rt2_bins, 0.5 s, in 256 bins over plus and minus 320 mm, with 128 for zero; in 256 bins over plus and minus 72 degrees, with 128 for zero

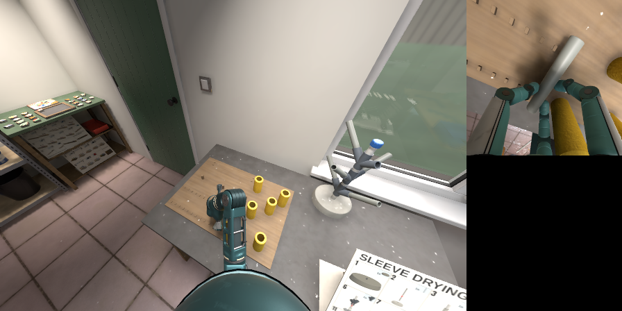R 413 112 46, 1 -1 -100, -36 -93 0, 32, tips 0 -19 154, 23 13 153, -24 14 154. Base. Head 8 43. Camera 112 12 731, 72 10 -68, 14 -99 0

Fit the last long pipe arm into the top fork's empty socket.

0 151 117 164 115 91 116 225 128 128 128 128 128 128 128 128 128 128 128 128 128 128
